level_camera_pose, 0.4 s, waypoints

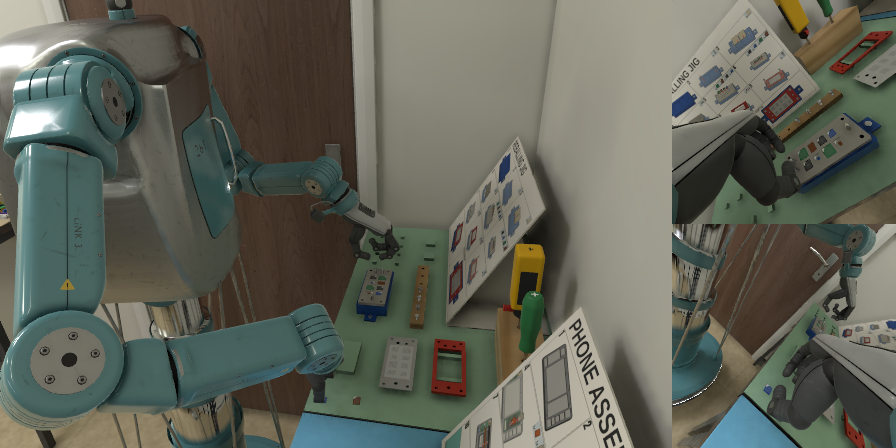R -53 597 594, 0 100 1, 15 -1 99, 7, tips 18 31 107, 18 63 108, 6 43 74. L 55 559 927, 2 100 -1, -99 2 13, 8, tips 18 -31 106, 18 -64 108, 6 -43 74. Base. Camera 624, -3 45 89, 100 6 0
R487649398500600501515499599007t500500500i500500500m500500500 L514640482502600499401502513008t500500500i500500500m500500500 B500500500

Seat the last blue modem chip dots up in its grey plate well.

R487649399500600501515499599008i499500500 L528638504500600500418500558008t500501500
